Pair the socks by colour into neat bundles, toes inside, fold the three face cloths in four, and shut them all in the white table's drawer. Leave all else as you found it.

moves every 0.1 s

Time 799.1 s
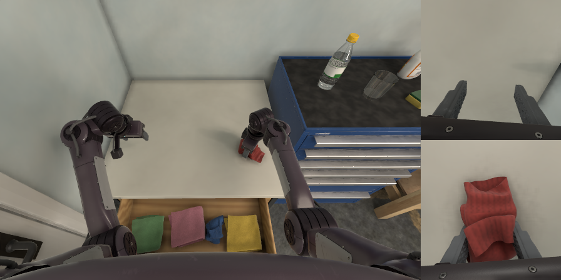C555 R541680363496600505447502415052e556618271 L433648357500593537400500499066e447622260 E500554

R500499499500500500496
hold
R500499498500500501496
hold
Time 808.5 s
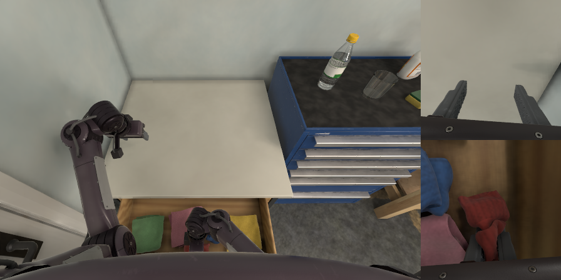C555 R487720271493594467501467406013e548626236 L433649357500593537400500499066e447622261 E500554

R500507499
R501504499
hold
hold
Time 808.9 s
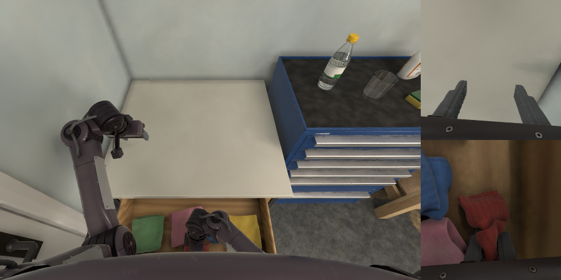C555 R487722271493594467501467405013e548626238 L433649357500593537400500499066e447622261 E500554

hold
R501501497501499500500
R500503496502499500500
R500504496
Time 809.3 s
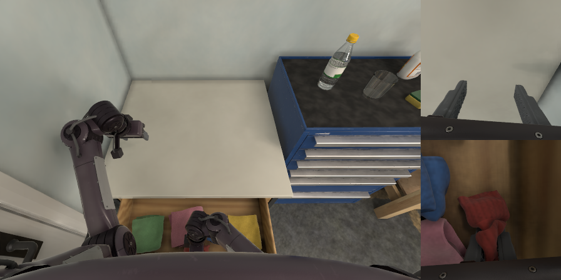C555 R487723270493595469501469405013e549626237 L433649357500593537400500499066e447622261 E500554

R501503497501500500516
R501501498
R501499499500500500534
R500497499
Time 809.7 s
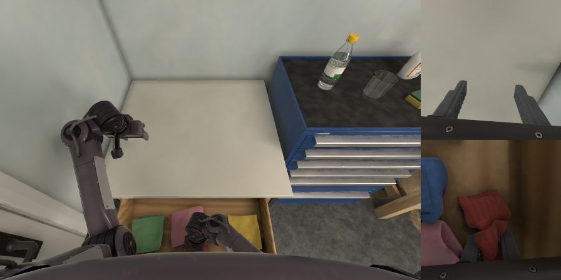C555 R487724269493595469501469405027e549626237 L433649357500593537400500499066e447622261 E500554

R500496499500500501540
R500496499500500501530
R501495499500500500517
hold
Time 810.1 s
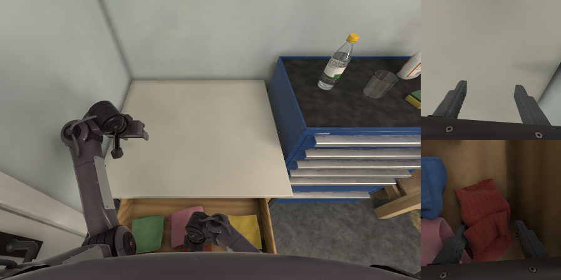C555 R487722269493595469501469405065e550626236 L433649357500593537400500499066e447622261 E500554

R501497499
hold
hold
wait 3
R500496501500500500503
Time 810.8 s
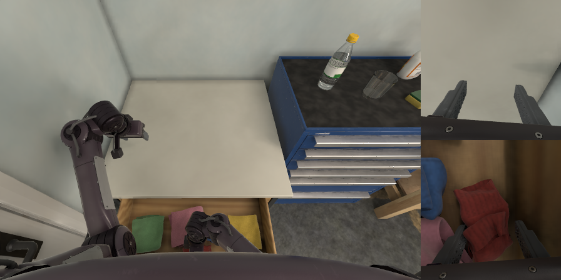C555 R487722269493595469501469405065e550626236 L433649357500593537400500499066e447622261 E500554

R501492502500500500504
R501490502
R501489502500500500506
R500487503
